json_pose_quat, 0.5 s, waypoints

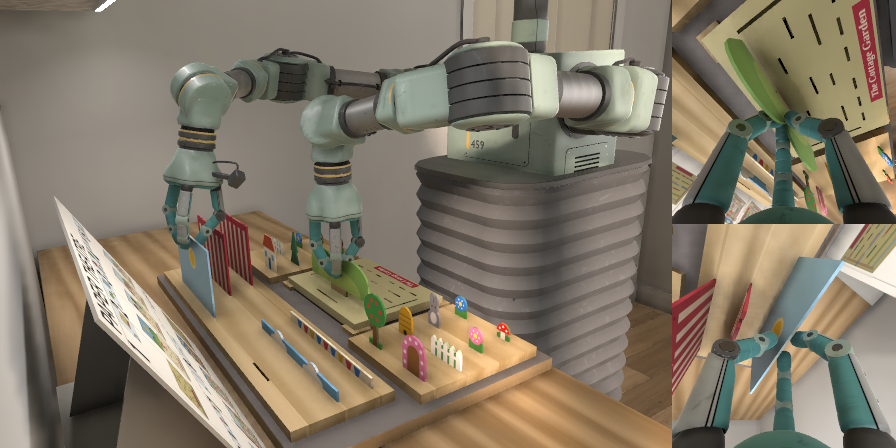R 669 -132 141, 21 0 -98, 98 0 21, 18, tips 0 -17 146, 15 9 147, -15 9 147. L 463 2 80, 0 0 -100, -100 0 0, 0, tips 0 9 147, 6 -5 146, -5 -5 146. Base. Camera 878 736 408, -47 -83 -28, -86 50 -4
{"right": {"position": [0.669, -0.132, 0.141], "rotation": [0.073, 0.704, 0.702, 0.075], "gripper": 0.018, "thumb": [0.000, -0.017, 0.146], "index": [0.015, 0.009, 0.147], "middle": [-0.015, 0.009, 0.147]}, "left": {"position": [0.463, 0.002, 0.080], "rotation": [0.002, 0.707, -0.707, 0.001], "gripper": 0.000, "thumb": [0.000, 0.009, 0.147], "index": [0.006, -0.005, 0.146], "middle": [-0.005, -0.005, 0.146]}, "base": [0.000, 0.000, 0.000]}

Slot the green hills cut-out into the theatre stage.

{"right": {"position": [0.670, -0.132, 0.141], "gripper": 0.019}, "left": {"position": [0.463, 0.001, 0.068], "rotation": [0.002, 0.707, -0.707, 0.000], "gripper": 0.001, "thumb": [0.000, -0.005, 0.139], "index": [-0.009, 0.005, 0.136], "middle": [0.009, 0.005, 0.135]}}
